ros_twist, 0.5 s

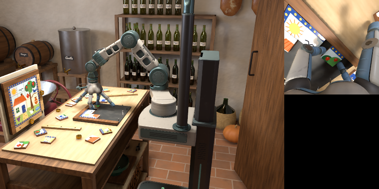R 524 -107 858, 0 0 -100, 1 -100 0, 55, tips 0 -36 157, 125 0 137, 0 38 157, -126 0 136. Base. Camera -165 1301 1510, 24 -90 -35, -97 -26 0

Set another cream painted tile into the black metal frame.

twist: {linear: {x: -0.003, y: 0.019, z: 0.019}, angular: {x: 0.36, y: 0.00, z: 0.00}}
gripper: {position: 0.078}
thumb: {thumb_x: 0.000, thumb_y: -0.019, thumb_z: 0.000}
index: {index_x: 0.000, index_y: 0.000, index_z: 0.000}
middle: {middle_x: 0.000, middle_y: 0.017, middle_z: 0.000}
ring: {ring_x: 0.005, ring_y: 0.000, ring_z: 0.005}
cmd_vel: {linear: {x: 0.000, y: 0.000}, angular: {z: 0.000}}
